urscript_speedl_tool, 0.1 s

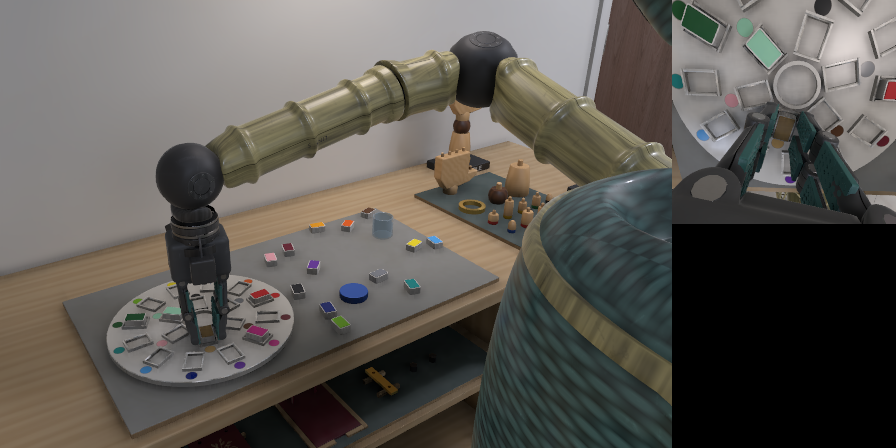R -192 530 750, -1 100 0, 94 1 34, 25. Camera 578, 0 44 90, 100 0 0

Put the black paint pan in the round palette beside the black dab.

speedl(in_tool([0.038, 0.063, -0.071, 0.00, 0.00, 0.00]), a=5)
rq_move(176)
